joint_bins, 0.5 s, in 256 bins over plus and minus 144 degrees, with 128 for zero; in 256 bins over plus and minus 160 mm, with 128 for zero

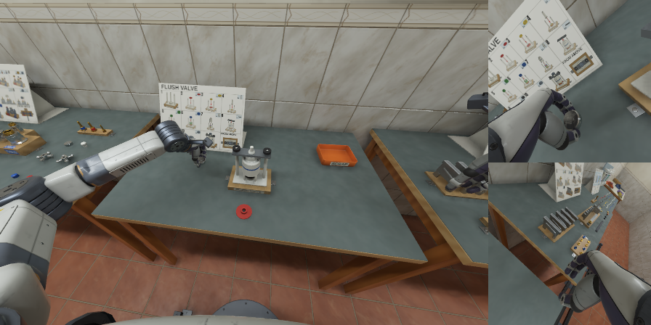R joints 41 90 -23 117 67 -111 102, 405 -518 218, 4 12 -99, 11 -99 -12, 36, tips 15 21 124, 24 73 125, 6 72 125, -10 40 66, -21 39 60. L joints 65 49 -68 102 48 -70 49, 613 216 65, 0 0 -100, -100 7 0, 32, tips 15 -23 124, 23 -70 126, 7 -69 125, -10 -42 56, -22 -42 51. Torso joints 606. Base. Head 3 45. Camera 131 5 541, 71 4 -70, 6 -100 0

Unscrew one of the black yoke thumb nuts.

145 121 112 131 123 128 120 97 128 128 128 128 128 128 128 128 128 128 128 128 128 128 128 128 128 128 128 128 128 128 43 129 128 128 128 128 128 128 128 128 128 128 128 128 128 128 128 128 128 128 128 128
